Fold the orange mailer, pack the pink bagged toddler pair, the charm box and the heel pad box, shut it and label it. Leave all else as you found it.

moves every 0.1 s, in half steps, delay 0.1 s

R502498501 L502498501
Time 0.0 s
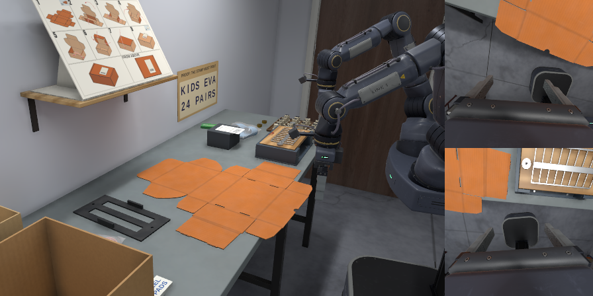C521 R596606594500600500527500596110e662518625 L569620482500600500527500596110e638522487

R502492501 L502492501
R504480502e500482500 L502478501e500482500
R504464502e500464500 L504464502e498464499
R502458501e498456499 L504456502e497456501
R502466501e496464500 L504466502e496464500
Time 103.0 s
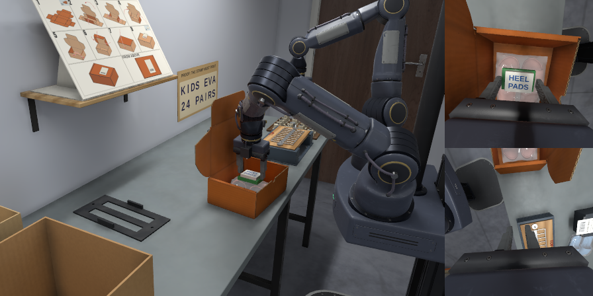C521 R566595587500600500415500553026e636502576 L527637538507599512584500447074e529542462

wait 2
L503482497
L504462495500500500460
L503434488500500500460
L499416476497500501460
L482418454497500501460
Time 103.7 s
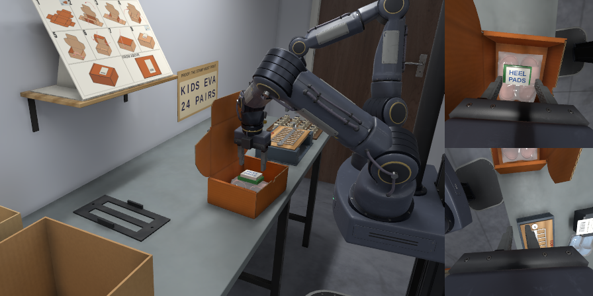C521 R566595587500600500415500553026e636502576 L527624535507599511584500447055e533535457

L465426434496500500471
L456438423495500502500
R498498499 L452442422495500502500e525480443
R484496496 L452444422493500501500e523486449
R466492493 L448442420493500501500
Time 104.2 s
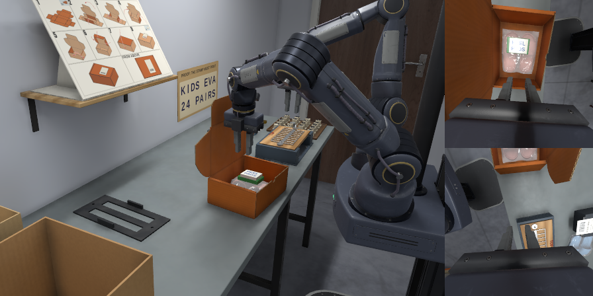C521 R565595587500600500415500553026e635502576 L517608518506600508585499447026e539528444

R437488485498500499500e432496470 L443442429493500501500
R413484479 L435444443493500501500
R397482477499500497500 L419448471493500501500
R400482476 L411456500493500501500
R403486478498500499500 L414466521494500504500
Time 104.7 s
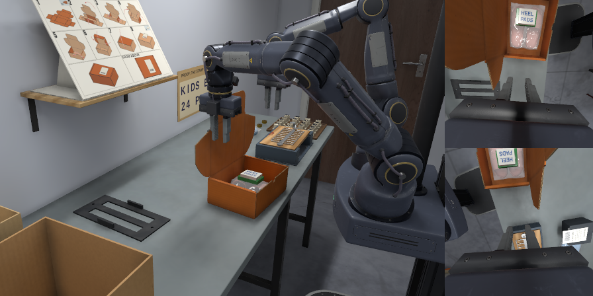C521 R544591582502600499416503553026e616503569 L498593504504600502585497447026e542527439

R417492481498500499500 L427480526494500504500
R451508488 L456502519
R483522495 L484520508
R498516499 L497516503
hold
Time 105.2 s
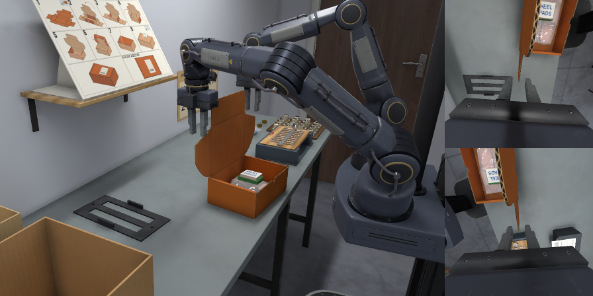C521 R528593579503600498416504553026e599508564 L484593508503600498585496447026e534533450

hold
hold
L503498499
hold
L504498500
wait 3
R503510499 L503510499
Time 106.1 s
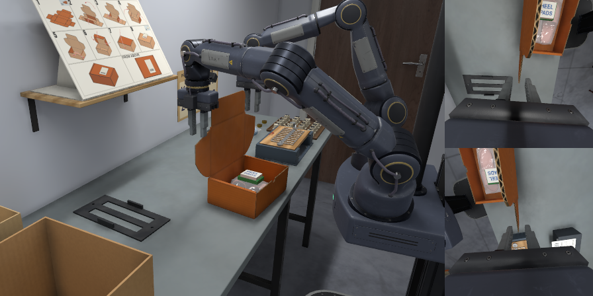C521 R528593579503600498416504553026e599508564 L484593509503600498585497447026e534534450

R503522497 L504522500
R505532498 L503532499
R504536500e483508493 L503536499e489518495
R504534500 L504534500
R503528497 L504526500
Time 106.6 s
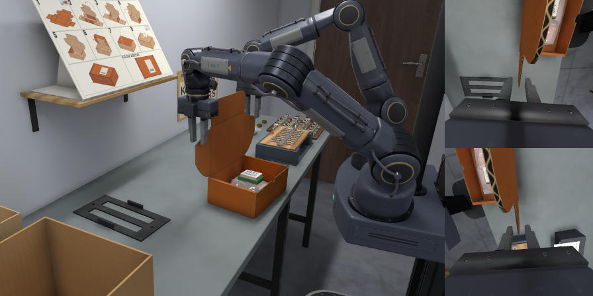C521 R529600578503600498416504553026e597509564 L484599508503600498585497447026e533536449

R503514499500500500500 L504514500
hold
R502498501
R502498501500500500474 L502498501500502500474
hold
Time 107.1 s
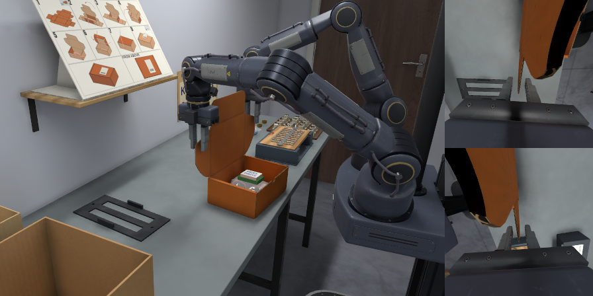C521 R529603578503600498416504553026e596510563 L485603508503600498585497447026e532537449

L502498501500500500500
hold
hold
hold
hold
R503500499e501502520
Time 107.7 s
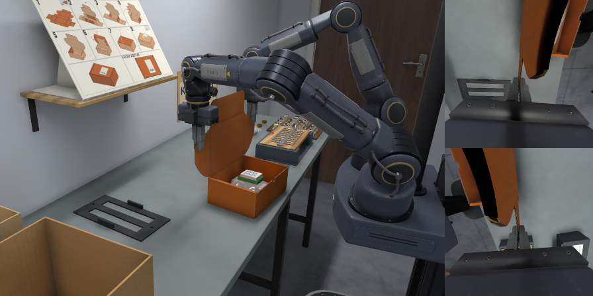C521 R529603578503600498415504553002e596510564 L485603509503600498584497446002e532537449

Re504504536
Re506506544
Re506508544
Re506510544
Re504510543
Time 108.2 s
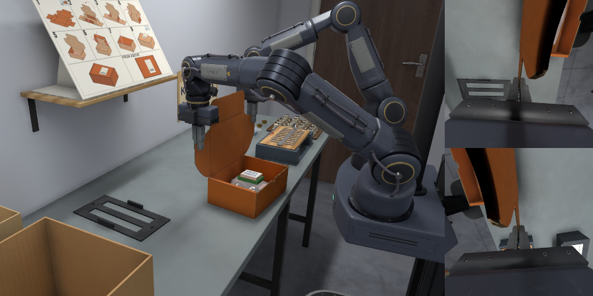C521 R529603578503600498416504553002e597511572 L485603508503600498584497446002e532537449

Re504512543
Re502514542
R503500499e503516540 L503498499
Re503518540
Re501520539
